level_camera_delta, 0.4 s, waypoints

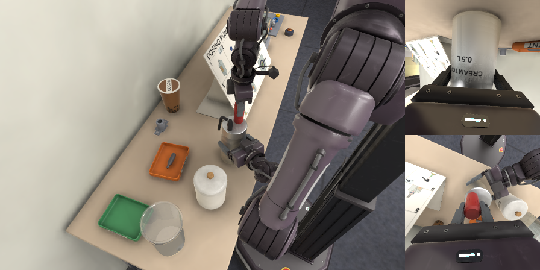R 98 604 595, -1 100 0, 5 0 -100, 33. L 82 756 584, -46 27 85, -88 0 -48, 89. Base. Camera 853, -3 78 63, 100 4 0

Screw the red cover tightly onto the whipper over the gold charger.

R500500500500502500520 L500500499500498500513 B500500500
